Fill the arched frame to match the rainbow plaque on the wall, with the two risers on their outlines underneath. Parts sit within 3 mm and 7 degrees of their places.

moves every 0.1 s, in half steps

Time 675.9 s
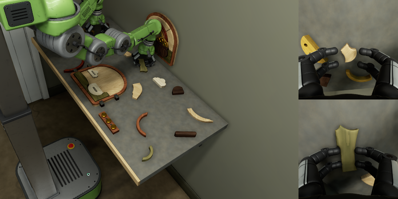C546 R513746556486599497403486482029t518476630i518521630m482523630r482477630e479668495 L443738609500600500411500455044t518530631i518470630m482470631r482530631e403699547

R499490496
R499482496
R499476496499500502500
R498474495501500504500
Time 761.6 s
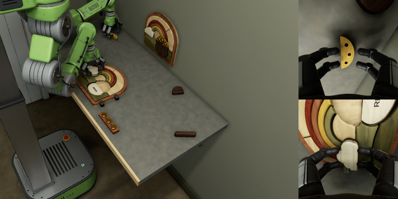C546 R448739527508600505419510442039t518473631i518527630m482528630r482472631e428693450 L465742622508599511557486581038t518527631i518473631m482473631r482527631e404689563

L499508497
L499510497
L499510497
R500500500 L498510499t501498500i500502500m500502500r500498500
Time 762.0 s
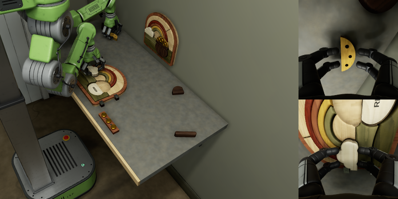C546 R448739527508600505419510442039t518473631i518527630m482528630r482472630e428693450 L465744622508599511557486581038t518527631i518473631m482473631r482527631e404690563

R500502500 Lt501494500i500505500m500505500r500495500
R499504497i499491498m499489497r499512494 Lr500495500
R499506497i499491498m499489497r499512494 L499498497i500505500m500505500r500495500
R498506499i499491498m499489497r499512494 Li500505500m500505500r500495500
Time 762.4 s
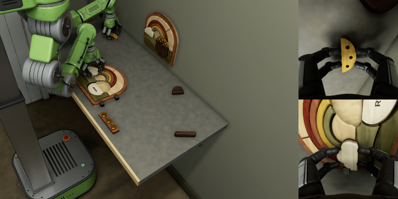C546 R448740527508600505419509442039t518473631i518527631m482528630r482472630e428693450 L465745622508599512557486581029t519522631i518477631m482478631r482522631e404690563

R498504499i499491498m499489497r499512494 Lt500503500i500501500m500502500r500495500
R499502497i499491498m499489497r499512494 Lt500501499i500503499m500503499r500497499
R501502498i499491498m499489497r499512494 Lt500498498i500506497m500506497r500493497
Rt500508496i499491498m499489497r499512494 Lt500494497i500511495m500511495r500489494
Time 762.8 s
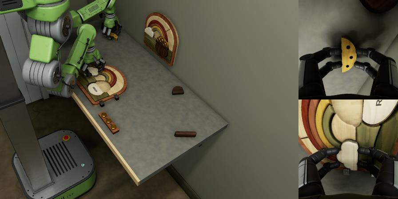C546 R448741527508600505419510442039t518473631i518528631m482528630r482472630e428694449 L465745622508599512557486581027t519523630i518479630m482479630r482522631e404690562

R499500497i499491497m499489497r499512494
Ri499491497m499489497r499512494
Ri499491497m499489497r499512494
Ri499491498m499489497r499512494
Ri499491498m499489497r499512494
Ri498491498m499489497r499512494
Ri498491497m498489497r499512494
Ri498491497m498489497r499512494 L500500500
Ri498490497m498489497r499512494
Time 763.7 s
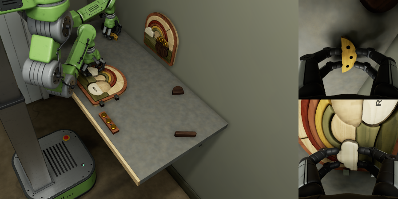C546 R448741527508600505419510442039t518473631i518528631m482528631r482472630e428694449 L465745622508599512557486581027t519523630i518479630m482479630r482522631e404690563

Ri498491497m498489497r498512494
Ri498491497m498489497r498512494
Ri498491497m498489497r498512494
Rt500505498i499494499m499493499r499508497 L500496500
Rt500501500i500499500m500499500r500501500 L500488500
Rt500499500i500501500m500501500r500499500 L499480497501500498500
Rt500498500i500502500m500501500r500498500 L499476497503500497500
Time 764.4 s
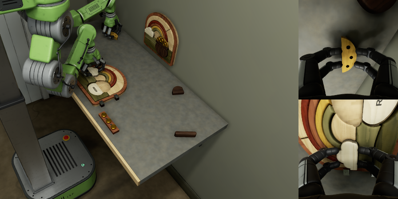C546 R448741527508600505419509442040t518472631i518528631m482529631r482472631e428694449 L465743622509599512557485581027t519523630i518479630m482479630r482522631e404690563

Rt500498500i500502500m500502500r500498500 L498476493
R499498497t500497500i500503500m500503500r500497500 L499476485503502499500
R501494498499500502500m500502500r500498500 L499476468
R500484500494500511500 L499474442500504500500
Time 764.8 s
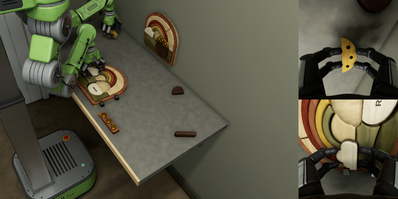C546 R448741527507600505419509442046t518470631i518531631m482531631r482469631e428694450 L465738619510599513557483580027t519523630i518479630m482479630r482522631e402690560

R504478499491502514500t500497501i500503502m500503502r500497502 L501474420500506500500
R514478496495506509500t500497502i500503503m500503503r500497503 L500486396500508500500
R528482493497514503500 L499496377499508502500
R551490488499526502500i500501501 L499498370497510501500
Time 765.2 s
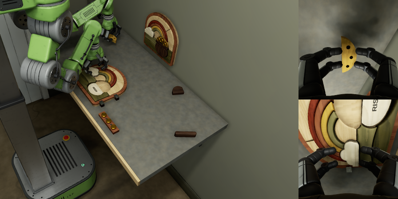C546 R451737526500600500416501446052t518467633i518534634m482534634r482466633e429691454 L465735598511599514562483577027t519523630i518479630m482479630r482522631e397694549

R577496485500538500500 L499500370498510499500
R601500483500550500500 L500502373498510499500
R615500481501558498500t500499501 L500500373497510501500
R622500479499560497500 L499500370497510501500
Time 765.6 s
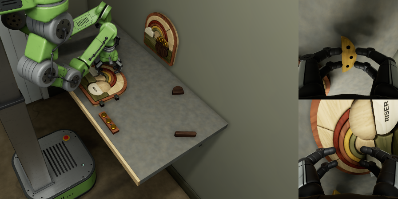C546 R471736523499600501402500478052t518466633i518534634m482534634r482466633e433691459 L465734571512599513567483572027t519523630i518479630m482479630r482522631e389697538

R622498479499560497500 L498500372499508502500
R621498477499562497500e551494535 L498502372499508502500
R621498477501562498500e558488533 L499502370498510499500
R620498479501560498500e567488532 L499500370498510499500
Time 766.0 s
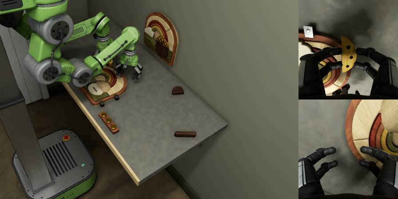C546 R495736519499600500402499518053t518465634i518534634m482534634r482466633e444690466 L465735547512598512571483568027t519523630i518479630m482479630r482522631e385698532

R622498479499560497500e573492532 L498500372497510501500e502502488
R622498479499560497500 L498500372497510501500
R621498481499560497500 L500500379498510499500
R621498481499562496500 L498500396498508499500
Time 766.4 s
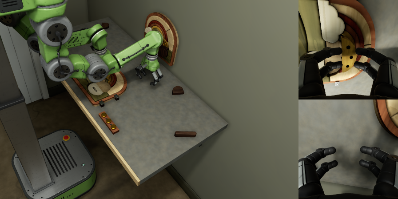C546 R524737514499600500423499564053t518465634i518534634m482534634r482466633e461687473 L465735517513598512576482562027t519523630i518479630m482479630r482522631e386698527

R621498481501562496500 L498502416497506501500
R619496480501560496500 L497510442497504501500
R614496483499558497500 L499514468
R598500486499550497500 L498508487498502499500
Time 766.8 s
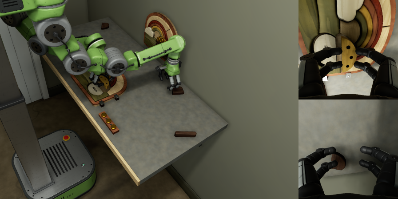C546 R551737509499600499458500591053t518465634i518534634m482534634r482466633e481679477 L465737504513599511578483560027t519523630i518479630m482479630r482522631e388698524

R575504490501538496500 L497500497
R549514494501526496500
R526516499501516496500
R508510501
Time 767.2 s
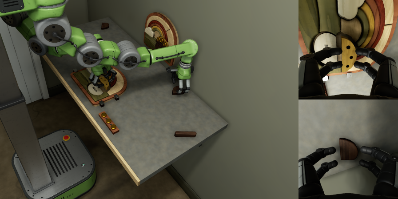C546 R563740507499600500479500598053t518465634i518534634m482534634r482466633e492671478 L465737503513599510579483560027t519523630i518479630m482479630r482522631e388699524

hold
hold
hold
R497498501
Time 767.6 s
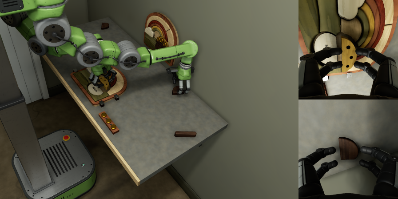C546 R564740507500600500479500598053t518465634i518534634m482534634r482466633e492672478 L465737503513599510579483560027t519523630i518479630m482479630r482522631e388699524

hold
L497500501
hold
L497498501
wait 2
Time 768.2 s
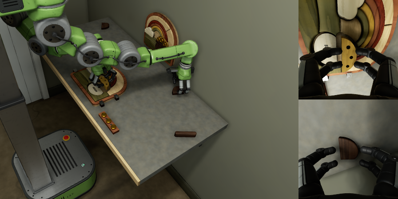C546 R564740507500600500479500598053t518465634i518534634m482534634r482466633e492672478 L465737503513599510579483560027t519523630i518479630m482479630r482522631e388699524

hold
R496500501 L496500501
R496506501 L494502500
R496510501
R497508501 L496502501
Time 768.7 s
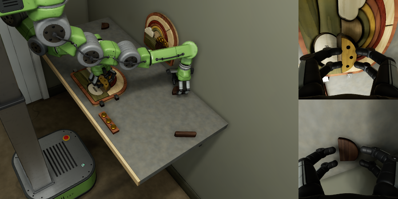C546 R564742507500600500479500598053t518465634i518534634m482534634r482466633e492672478 L465737503513599510579483560027t519523630i518479630m482479630r482522631e388699524

R496508501 L497504501
R496510501 L498506499
R496510501 L498504499
R497508501 L497504501
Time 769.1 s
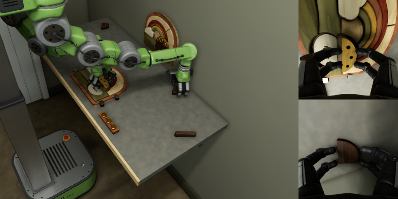C546 R563744507500600500479500598053t518465634i518534634m482534634r482466633e492672478 L465739503513599510579484560027t519523630i518479630m482479630r482522631e388699524

R496508501 L497504501
R496508499t500502498i500498497m500498497r500502497e504490501 L497504501
Rt500506497i500495497m500495497r500505497 L496504499
Rt500505497 L496506499
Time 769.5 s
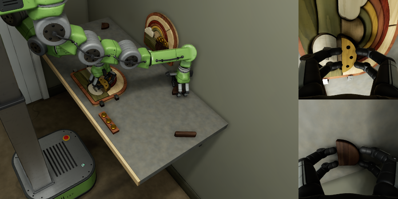C546 R563746507500600500479500598047t518469632i518531631m482531631r482469631e492671478 L465740503513599510579483560027t519523630i518479630m482479630r482522631e387699524

Ri500496499m500496499r500505499 L497510501
Rt500499501i500499500m500496500r500505500 L497508501t499494496i500509496m500509496
Ri500496499m500496499r500503499 L499504502
Rt500502500i500492497m500492497r500507497 L502502505
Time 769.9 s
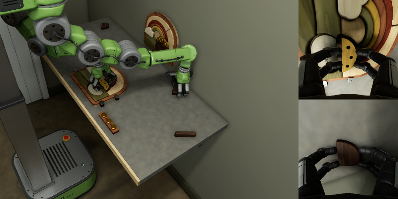C546 R563746507500600500479500598045t518469632i518530631m482529631r482471631e492671478 L465742504513599510579483560028t518523630i518479630m482479631r482522631e387700524

Rt500506499i500488495m500488495r500511495 L504500508
L504498506
Rm500490496 L504498506
L504498506
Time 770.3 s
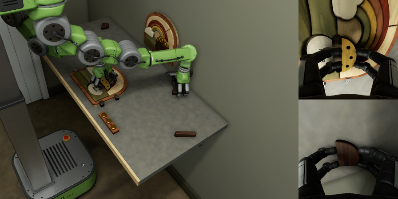C546 R563746507500600500479500598043t518470632i518528630m482528630r482471630e492671478 L466742505513599510579484560028t518523630i518479630m482479631r482522631e388700524

L503500503
hold
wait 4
R496496501
R495496502
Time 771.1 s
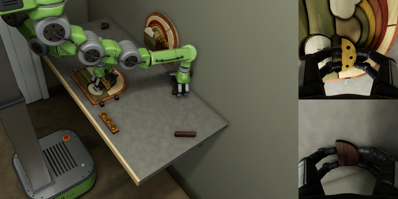C546 R563746507500600500479500598043t518470632i518528630m482528630r482471630e492671478 L467742505513599510579483560028t518523630i518479630m482479631r482522631e388700524

hold
hold
hold
R496488499 Lt500497498i500505498m500506497r500494497
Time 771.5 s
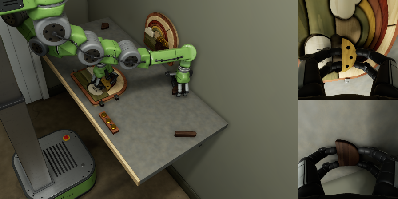C546 R563746508500600500479500598043t518470632i518528630m482528630r482471630e492671478 L467742505513599510579483560028t518523630i518479630m482479631r482522631e388700524

R496480499 Lt500499500i500501500m500501500r500499500
R496476499508500501500 Lt500501500i500499500m500499500r500501500
R496474499514500503500 Lt500502500i500498500m500498500r500502500
R485476501 L497498501t500503500i500497500m500497500r500503500
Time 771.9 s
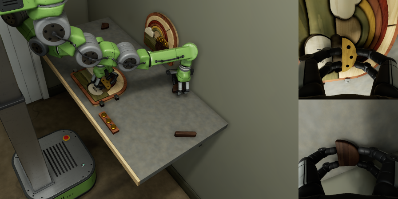C546 R563742507499600505479495598043t518470632i518528630m482528630r482471630e491672476 L467742505513599510579484560030t518524630i518478630m482478631r482523631e388700524

R473476505504498501500 L497494501499500502500
R447474511500494500500 L497486501494500506500t500501500i500497500m500497500r500502500
R422472517500492500500 L499478504489500513500i500497500r500502500
R393482520499488502500 L498474512488500517500t500506501i500492501m500493500r500507500
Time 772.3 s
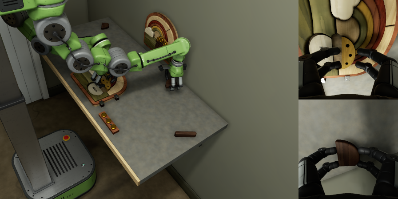C546 R550736510499600507475493597043t518470632i518528630m482528630r482471630e482679475 L467739506506600505579492560035t518526630i518475630m482474631r482526631e391698524

R374492520499486502500 L496476524488502517500t501508504i500490504m500491503r500509503
R363498516499486502500 L494486549492506510500
R361500510499486502500 L489494573499508504500
R362500507499486502500 L485498598500512500500
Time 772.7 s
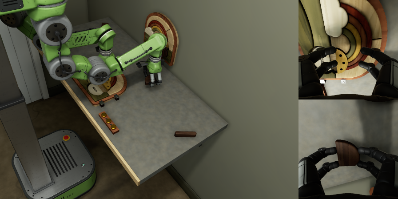C546 R522735513499600507465493593043t518470632i518528630m482528630r482471630e461690471 L465736518500600500582500557052t519534634i518466634m482466634r482534634e392695527

R363500503499486502500 L484498617501514498500
R362502496499484502500 L483500627503514499500
R364502490499484504500 L483500627502514501500
R366502483499486504500 L483500626502516501500
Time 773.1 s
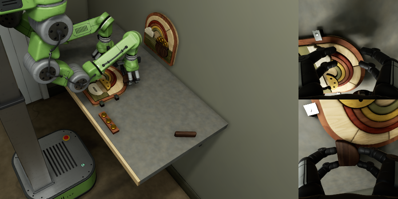C546 R493735512498600507455493589043t518470632i518528630m482528630r482471630e440695461 L462736545500600499588500547052t519534634i518466634m482466634r482534634e389694533

R366502476499486502500 L483500626502516501500
R366502470499486502500 L483500626502514501500
R370502465499486502500 L485498626503514499500
R385502464499486502500 L483498627503516499500
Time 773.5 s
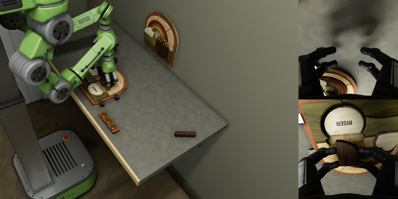C546 R465735505498600506446493584043t518470632i518528630m482528630r482471630e423696445 L459736572500600499593500537052t519534634i518466634m482466634r482534634e390692540

R408502468499488504500 L483498627503516499500
R435508475t500505498i500490497m500491497r500510497 L485500628504514499500
R459514484499496502500 L485500626504514501500
R479510493 L485498626502516501500
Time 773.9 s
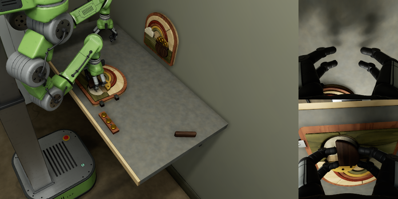C546 R453737501497600506442493581043t518470632i518528630m482528630r482471630e418695434 L455736600500600499597501526052t519534634i518466634m482466634r482534634e396688551

L485498626503516499500
L485498626503514499500
R499500497 L485498626503514499500
R499500497 L485496628503514499500
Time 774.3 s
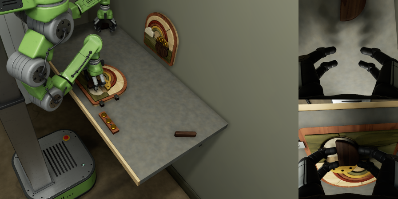C546 R453737501496600506442493581043t518470632i518528630m482528630r482471630e417696433 L452737627500600498599500515052t519534634i518466634m482466634r482534634e402682567

L484496624503514499500
L488498608504514499500
L490502590504512499500
L493512561
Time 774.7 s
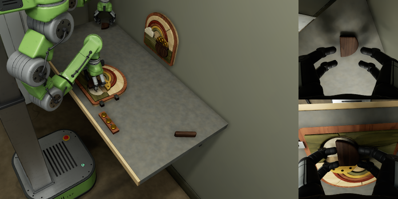C546 R453737501496600506442493581043t518470632i518528630m482528630r482471630e417696433 L449737648499600499600501507052t519534634i518466634m482466634r482534634e406671584

L498518537503504499500
L499512515
hold
hold
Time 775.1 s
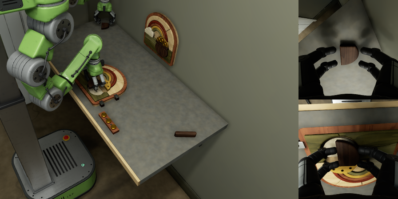C546 R452737501496600506442493581043t518470632i518528630m482528630r482471630e417696433 L449740653500600499600500505052t519534634i518466634m482466634r482534634e407669589

hold
L501498498
hold
R501500498
R501502496
